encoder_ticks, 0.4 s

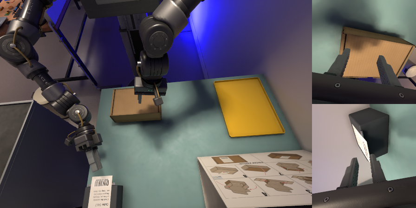R joints 75 17 -122 65 18 -30 16, 793 -96 947, 90 34 -29, -30 -3 -95, 24. L joints 108 15 -127 94 -45 17 -8, 555 101 997, 0 -21 -98, 1 -98 21, 56. Torso joints 802. Base. Camera 871 170 1522, -49 -6 -87, 3 100 -9
2906,2242,660,2786,2256,1711,2232,24,3282,2219,606,3121,1537,2246,1957,56,802,0,0,2048

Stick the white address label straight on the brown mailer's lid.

2752,2126,682,2358,2455,2045,2230,24,3281,2219,606,3122,1538,2245,1957,44,802,0,0,2048
